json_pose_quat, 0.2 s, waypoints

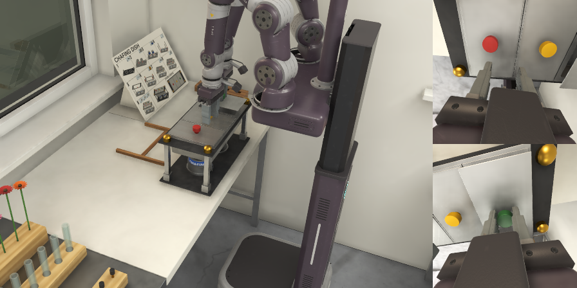R 319 -44 1007, 0 0 -100, -1 -100 0, 27. L 283 142 1021, 0 0 -100, -10 -99 0, 46. Base. Camera -265 1464 1861, 31 -77 -55, -92 -39 4
{"right": {"position": [0.319, -0.044, 1.007], "rotation": [0.002, 1.000, -0.004, -0.002], "gripper": 0.027}, "left": {"position": [0.283, 0.142, 1.021], "rotation": [0.001, 0.999, -0.051, 0.002], "gripper": 0.046}, "base": [0.000, 0.000, 0.000]}

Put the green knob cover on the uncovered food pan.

{"right": {"position": [0.319, -0.044, 0.997], "rotation": [0.001, 1.000, 0.002, -0.001], "gripper": 0.022}, "left": {"position": [0.282, 0.142, 1.021]}}
